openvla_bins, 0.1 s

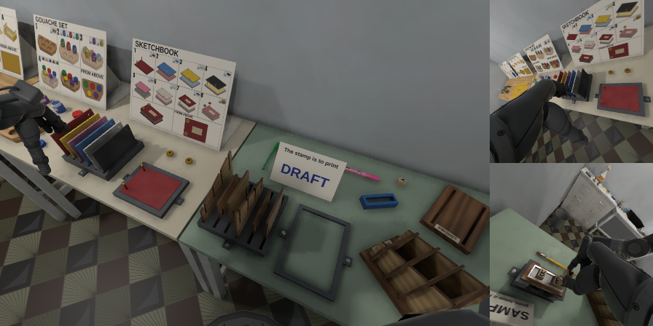R 625 273 425, 0 65 76, -48 67 -57, 7, tips 16 31 124, 16 60 126, 7 45 62, -10 42 56, -22 42 51. L -388 -33 488, 0 65 76, 21 74 -63, 96, tips 15 12 123, 21 -106 124, 4 -106 125, -13 -107 122, -28 -104 102. Base. Camera 634, 0 -65 -76

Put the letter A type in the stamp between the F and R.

135 128 128 128 127 127 0 128 128 128 128 128 128 128 128 128 128 128 128 128 128 128 128 128 128 128 128 128 255 128 128 128 128 128 128 128 128 128 128 128 128 128 128 128 128 128 128
